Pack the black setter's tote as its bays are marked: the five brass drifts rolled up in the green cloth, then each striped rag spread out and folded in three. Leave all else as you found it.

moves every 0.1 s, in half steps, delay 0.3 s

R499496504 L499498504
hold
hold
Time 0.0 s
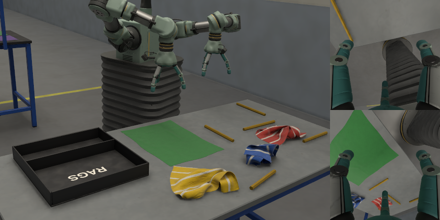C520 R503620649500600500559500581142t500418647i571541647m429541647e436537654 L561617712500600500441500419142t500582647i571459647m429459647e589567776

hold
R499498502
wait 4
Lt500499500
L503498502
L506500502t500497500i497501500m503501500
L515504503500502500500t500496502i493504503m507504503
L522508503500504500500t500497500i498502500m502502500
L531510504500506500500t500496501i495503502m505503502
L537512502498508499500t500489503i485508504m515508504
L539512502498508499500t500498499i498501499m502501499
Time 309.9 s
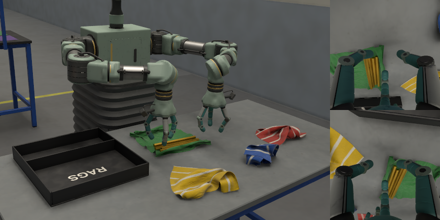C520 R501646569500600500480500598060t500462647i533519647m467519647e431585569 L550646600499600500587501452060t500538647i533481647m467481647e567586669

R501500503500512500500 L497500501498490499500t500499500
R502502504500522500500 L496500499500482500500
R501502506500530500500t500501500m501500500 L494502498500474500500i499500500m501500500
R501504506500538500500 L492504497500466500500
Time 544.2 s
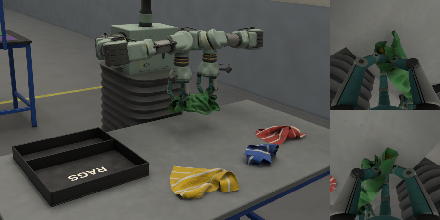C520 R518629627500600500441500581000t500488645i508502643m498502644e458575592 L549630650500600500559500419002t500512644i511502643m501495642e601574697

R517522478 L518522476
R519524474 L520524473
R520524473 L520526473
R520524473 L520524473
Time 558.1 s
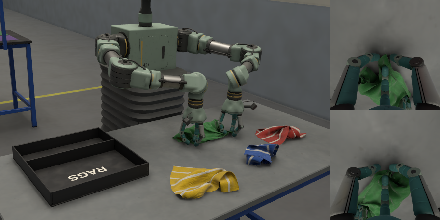C520 R533663602500600500440500580023t500480646i517510647m484510646e463594593 L575663630500600499559499419026t500521647i519489646m481489646e601594695

Rt500505500i495497500m503498501 L498506503t500495500i496502500m503502500
Rt500505500i495497500m504498500 Lt500495500i496502500m504502500
Rt500505500i495497500m504498500 Lt500496500i496502500
R497502501t500505500i495497500m504498500 L498504503t500496500i497502500m503502500
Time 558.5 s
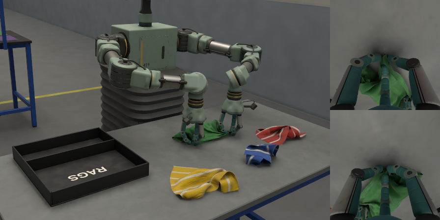C520 R533663602500600500440500580011t500487647i511506647m488507646e463594593 L575663631500600499559500419017t500515646i516491646m485492646e601594695

R497504501t500505500i495497499m504498500 Lt500496500i496502500m503502500
Rt500506500i494497499m505497500 Lt500496501m503502501
Rt500502499i498499499m503498500 L498506503t500496501i497502501m503501501
Rt500512494i485491491m513492492 Lt500495500i496502500m504502500
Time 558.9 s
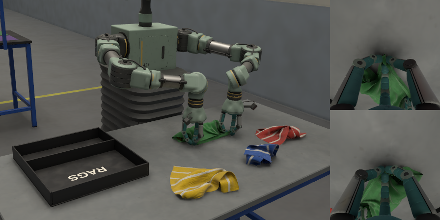C520 R533663602500600500440500580003t500491647i507504648m491505647e463594593 L575663630500600499559500419008t500509646i511494646m488494646e601594695

R497506501t500522486i473484479m525485481 Lt500494500i495503500m505503500
Rt500529480i465480469m532481471 L498506503t500497499i494504499m506503499
Rm532482472 Lt500496498i496503498m503502498
Rt500528481i466480470 Lt500485492i484510490m516509490
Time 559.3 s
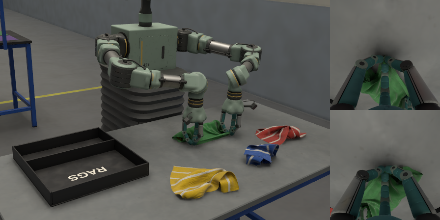C520 R533663602500600500440500580001t500492648i507504648m492505647e463594593 L575663630500600499559499419004t500507648i510494648m490494647e601593695

L498506503t500475485i473516479m527515480
Lt500470480i467520471m533519472
hold
Lt500471480
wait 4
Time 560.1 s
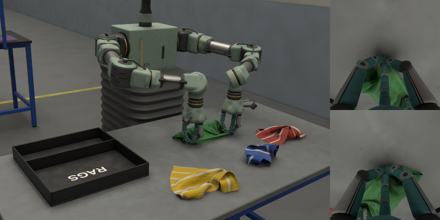C520 R532663602500600500440500580000t500493647i507504648m493504647e463594593 L575663630500600499559500419002t500506648i509494648m492494647e601593695

hold
hold
L498506503
hold
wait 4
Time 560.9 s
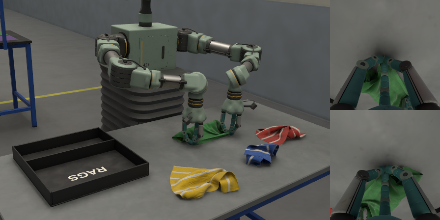C520 R532663602500600500440500580000t500493647i507504648m493504647e463594593 L575663630500600499559500419001t500506648i509494648m492494647e601593695

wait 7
L498502503
R498500499 L499500504
R497494498 L501494503
R495486497 L501486503501498498500
R493478496 L501478503
R493470496 L501470503
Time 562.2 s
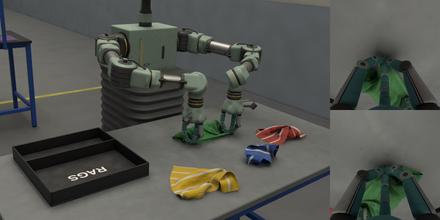C520 R533663602500600500440500580000t500493647i507504648m493504647e463594593 L575663630500600500559500419001t500506648i509494648m492494647e601593695

R493466496 L501466503
R492466495 L502466501
R492468495 L502470501
R494472494500502500500 L502474501502500501500
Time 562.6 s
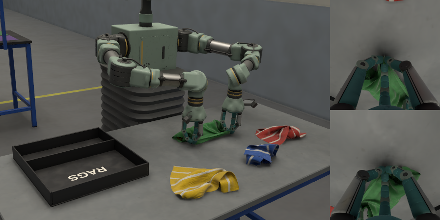C520 R532661601500600500440500580000t500493647i507504648m493504647e463592592 L575661630500600500559500420001t500506648i508493648m492494647e601591695

R495478497 L499480502
R497484498 L499484502
hold
Rm531483473
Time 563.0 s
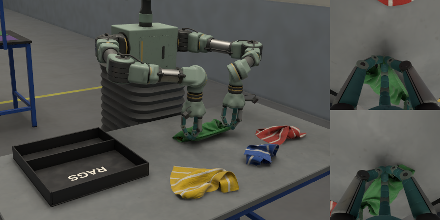C520 R531656600500600500441500581000t500493647i507504648m493503647e461589592 L576655630500600500560500420001t500506648i508493648m492494647e601588695

hold
hold
hold
hold
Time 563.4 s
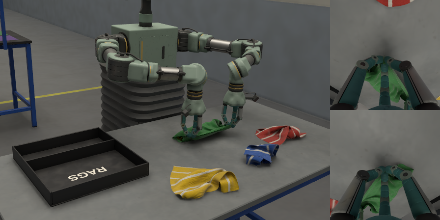C520 R531654600500600500441500581000t500493647i507504648m493503647e461588592 L576654630500600501559501420001t500506648i508493648m492494647e601587695

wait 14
R498494503 L498494503
R497488505 L496488507
R495478508 L493478510
R492470512 L490470512
R490460515 L486460517
R489452517 L484454521
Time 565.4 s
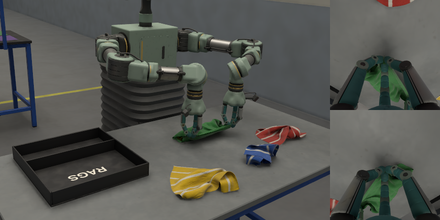C520 R531654600500600500441500581000t500493647i507504648m493503647e461588592 L575654631500600501559501420001t500506648i508493648m492494647e602587695

R486448517 L483450522
R485448519 L482448524
R483450522 L480450527498500499500
R480454527 L478452531
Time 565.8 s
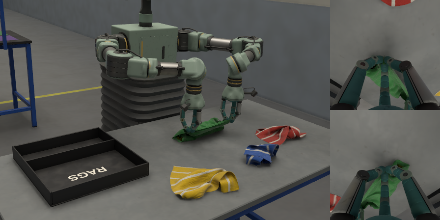C520 R530647602500600500441500581000t500493647i507504648m493503647e460583592 L573648633500600500559500420001t500506648i508493648m492494647e602583697

R477458532500498500500 L474458533
R474462536 L472464536
R471468541 L469470540
R470472543 L469472544
